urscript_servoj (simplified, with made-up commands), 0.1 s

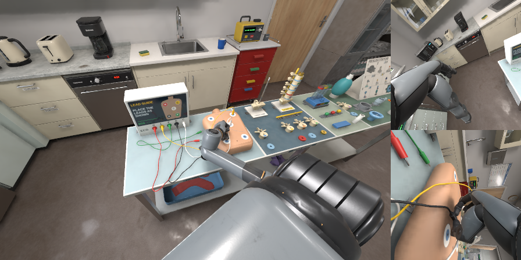R joints -13 34 -14 108 -34 -85 42, 421 -484 79, -24 -66 -71, 85 -50 17, 1, tips 16 33 108, 25 57 109, 6 44 67, -13 41 60. L joints 88 90 -39 108 95 -97 42, 521 295 598, 0 0 -100, -100 0 0, 96, tips 17 13 122, 29 -106 123, 6 -107 125, -18 -107 121. Torso joints 708. Base. Head -36 47. Camera 114 -46 662, 55 -40 -74, -59 -81 0
right: servoj([-0.2217, 0.5877, -0.2452, 1.8834, -0.5879, -1.4818, 0.7260])
right: rq_move(253)
right: set_thumb([0.016, 0.033, 0.108])
right: set_index([0.025, 0.057, 0.109])
right: set_middle([0.006, 0.044, 0.067])
right: set_ring([-0.013, 0.041, 0.060])
left: servoj([1.5341, 1.5698, -0.6879, 1.8846, 1.6541, -1.6981, 0.7338])
left: rq_move(0)
left: set_thumb([0.017, 0.013, 0.122])
left: set_index([0.029, -0.106, 0.123])
left: set_middle([0.006, -0.107, 0.125])
left: set_ring([-0.018, -0.107, 0.121])
set_torso([0.708])
set_base([0.000, 0.000, 0.0000])
set_head([-0.6251, 0.8279])

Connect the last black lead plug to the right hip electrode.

right: servoj([-0.2212, 0.5879, -0.2458, 1.8825, -0.5892, -1.4817, 0.7262])
right: rq_move(229)
right: set_thumb([0.017, 0.028, 0.108])
right: set_index([0.026, 0.064, 0.109])
right: set_middle([0.006, 0.044, 0.073])
right: set_ring([-0.013, 0.041, 0.066])
